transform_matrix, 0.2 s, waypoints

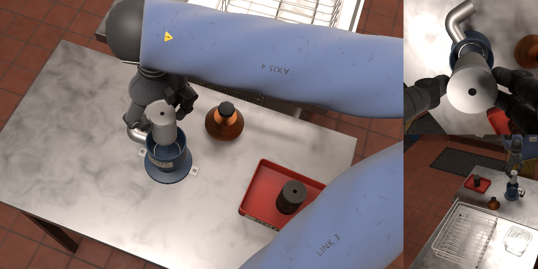R 528 -362 1108, 0 -1 -100, 28 -96 0, 46, tips 0 -35 176, 15 33 178, -15 34 178. Camera 87 -288 1918, 41 -16 -90, -31 -95 2
matrix: 0.960 0.281 -0.003 0.528 0.281 -0.960 -0.005 -0.362 -0.004 0.004 -1.000 1.108; gripper: 0.046; thumb: 0.000 -0.035 0.176; index: 0.015 0.033 0.178; middle: -0.015 0.034 0.178

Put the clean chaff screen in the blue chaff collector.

matrix: 0.960 0.281 -0.004 0.528 0.281 -0.960 -0.001 -0.362 -0.004 0.000 -1.000 1.071; gripper: 0.032; thumb: 0.000 -0.007 0.166; index: 0.015 0.010 0.172; middle: -0.015 0.011 0.171
